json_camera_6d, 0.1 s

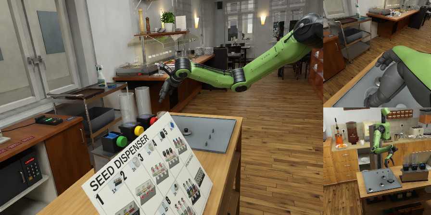R 1 -51 1135, -42 83 36, 7 -36 93, 78, tips 15 0 125, 24 93 125, 6 93 125, -10 40 66. Base. Camera 519, -8 -95 -30
{"arm": {"position": [0.001, -0.051, 1.135], "rotation": [-0.904, -0.418, -0.091, 0.073, -0.360, 0.930], "gripper": 0.078, "thumb": [0.015, 0.000, 0.125], "index": [0.024, 0.093, 0.125], "middle": [0.006, 0.093, 0.125], "ring": [-0.010, 0.040, 0.066]}, "base": [0.000, 0.000, 0.000]}

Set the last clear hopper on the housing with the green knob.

{"arm": {"position": [0.002, -0.041, 1.137], "rotation": [-0.905, -0.416, -0.091, 0.072, -0.358, 0.931], "gripper": 0.075, "thumb": [0.015, 0.002, 0.125], "index": [0.023, 0.091, 0.125], "middle": [0.006, 0.091, 0.125], "ring": [-0.010, 0.040, 0.065]}, "base": [0.000, 0.000, 0.000]}
